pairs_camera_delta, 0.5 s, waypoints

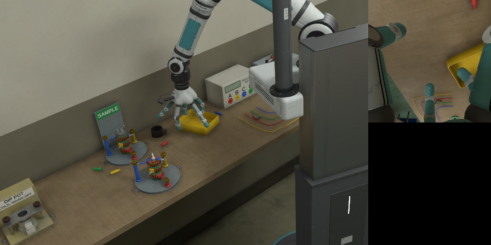R 13 -14 1825, 13 85 51, 50 -50 71, 105, tips 0 -64 147, 113 -37 129, 34 47 146, -34 48 147, -113 -37 129. Base. Camera 1078, -14 -85 -51

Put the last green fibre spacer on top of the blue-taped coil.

position x=+110 y=-57 z=+76 rotation rx=-0.3 ry=-1.7 rz=-1.5 grip=-38 thumb thumb_x=+0 thumb_y=+16 thumb_z=+0 index index_x=+0 index_y=+0 index_z=+0 middle middle_x=-12 middle_y=-17 middle_z=-7 ring ring_x=+13 ring_y=-18 ring_z=-8 little little_x=+0 little_y=+0 little_z=+0 | base forward=+0 left=+0 turn_left=+0.0
